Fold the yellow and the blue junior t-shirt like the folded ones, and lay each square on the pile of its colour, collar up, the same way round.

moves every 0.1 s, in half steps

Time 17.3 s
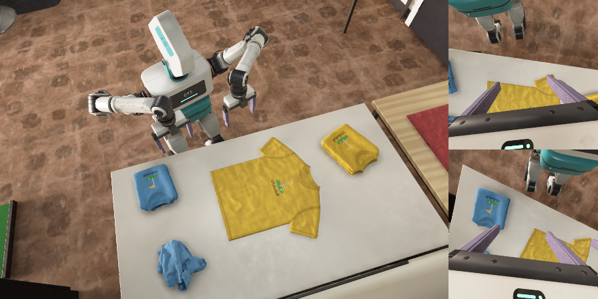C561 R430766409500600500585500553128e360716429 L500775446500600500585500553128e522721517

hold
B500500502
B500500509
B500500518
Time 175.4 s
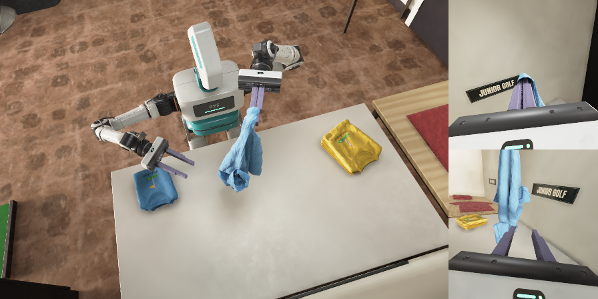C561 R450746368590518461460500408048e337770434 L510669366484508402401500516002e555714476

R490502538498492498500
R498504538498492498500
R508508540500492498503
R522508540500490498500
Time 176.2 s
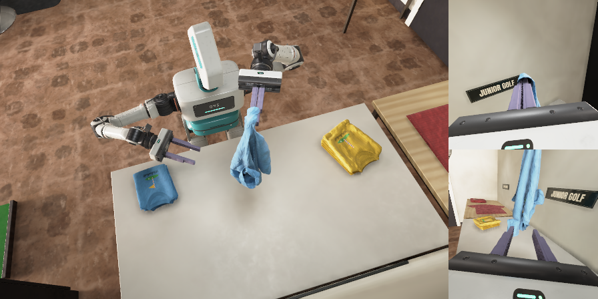C561 R458749384595515471471500404051e335772438 L510669366484508402401500516002e555714476

R522504514500496498500
R510502506
R502502502
hold
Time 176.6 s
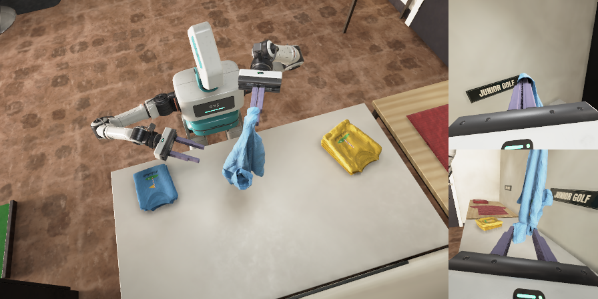C561 R460750386595514473472500404051e336772437 L510669366484508402401500516002e555714476

R500500500
hold
hold
hold
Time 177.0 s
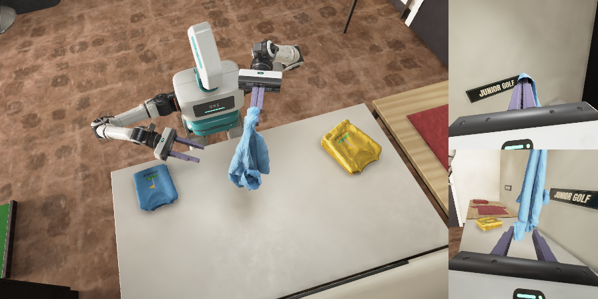C561 R460750386595514473472500404051e336772437 L510669366484508402401500516002e555714476

hold
hold
hold
hold
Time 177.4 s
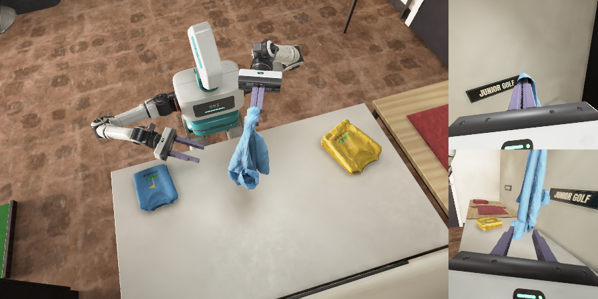C561 R460750386595514473472500404051e336772437 L510669366484508402401500516002e555714476

hold
hold
hold
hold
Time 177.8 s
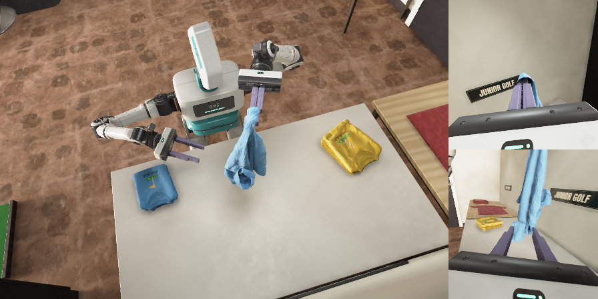C561 R460750386595514473472500404051e336772437 L510669366484508402401500516002e555714476

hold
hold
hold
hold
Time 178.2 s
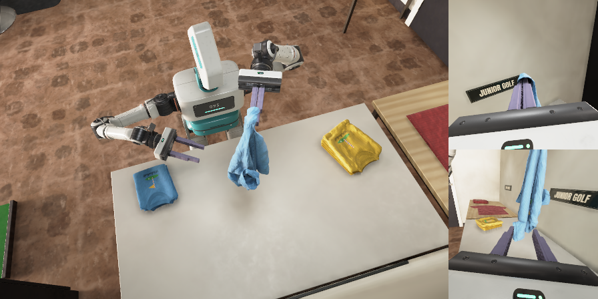C561 R460750386595514473472500404051e336772437 L510669366484508402401500516002e555714476

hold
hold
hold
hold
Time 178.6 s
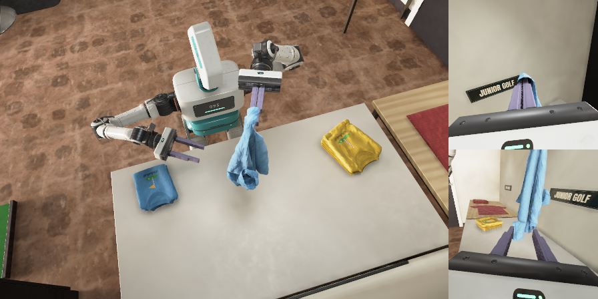C561 R460750386595514473472500404051e336772437 L510669366484508402401500516002e555714476

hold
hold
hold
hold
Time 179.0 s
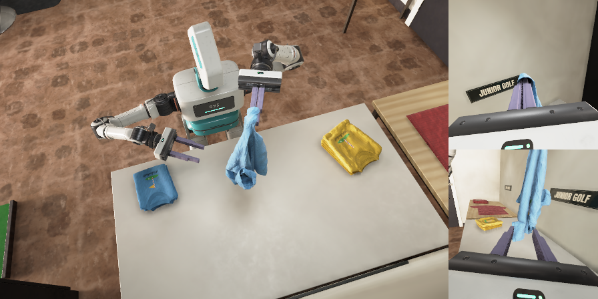C561 R460750386595514473472500404051e336772437 L510669366484508402401500516002e555714476

R508500502
R520500504500502500497
R536500508500504500500
R550498512500504500500e520474472
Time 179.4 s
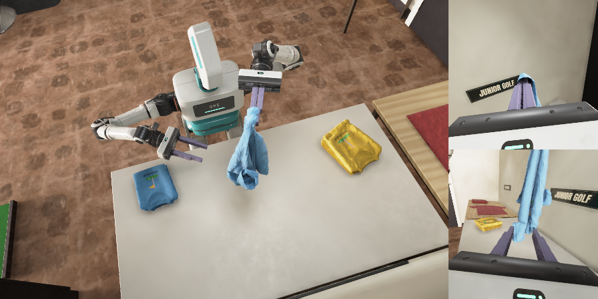C561 R465750387595514471471500404048e338770434 L510669366484508402401500516002e555714476

R562498514500504500500
R568498514500506500500
R566496514500506500500
R562496512500506500500
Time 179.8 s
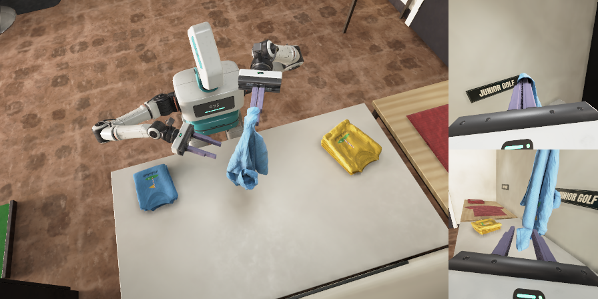C561 R479749390594514468468500405048e346762425 L510669366484508402401500516002e554714476

R556496510500506500497
R552496506500506498500
R546494504500508498500
R542494504500512500500
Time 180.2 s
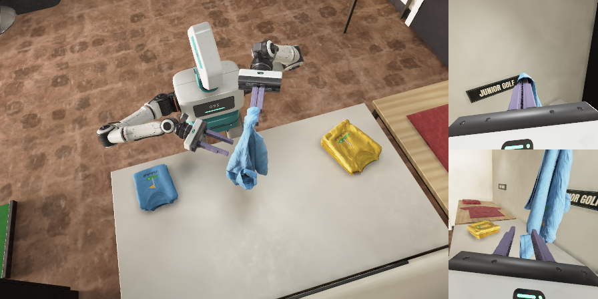C561 R491749392592514463463500407045e356757416 L510669366485508402401500516002e555714476

R540490502500516498500
R538488502498520496496e560472470
R536484500498522496500
R534482500498522496500
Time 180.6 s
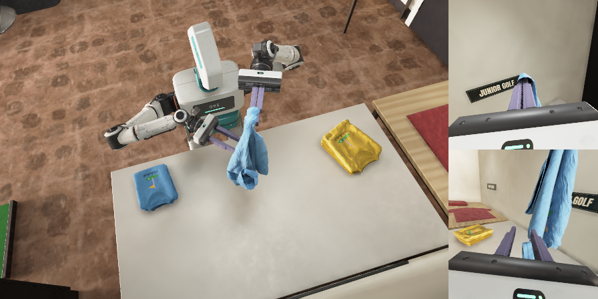C561 R500746392586512450450499413041e369751409 L510669366484508402401500516002e555713476

R532480498498520496500
R528478498498520498497
R526476498498522498500 L500500500500502500500
R524474496498522496500
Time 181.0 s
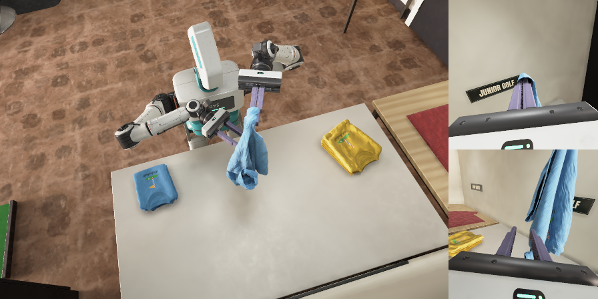C561 R506741391577509437437500423038e385743406 L510669366484508402401500516002e555714476

R518476494498520498500e554462508
R512480494498516498500e542468512
R508486496498512498500
R504490498
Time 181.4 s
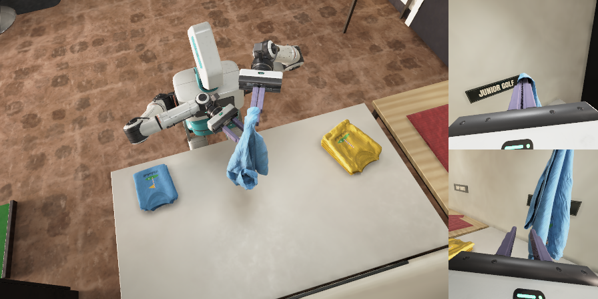C561 R509737390569507428427500431038e395737408 L511669366484508402401500516002e555714476

R502494498500502500500
R500498500
hold
hold
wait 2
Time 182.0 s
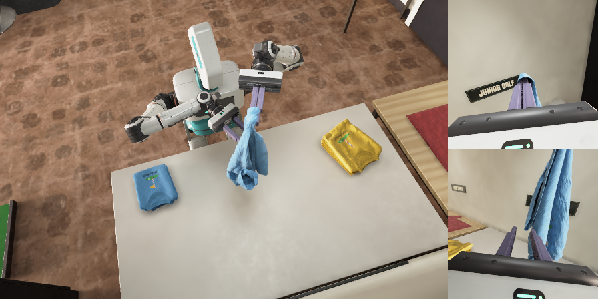C561 R510736390568507427427500432038e396736408 L510669366484508402401500516002e555714476

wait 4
R502500498502502498500
R504500494502502498497
R506500490504502498500
R508502484508504496500
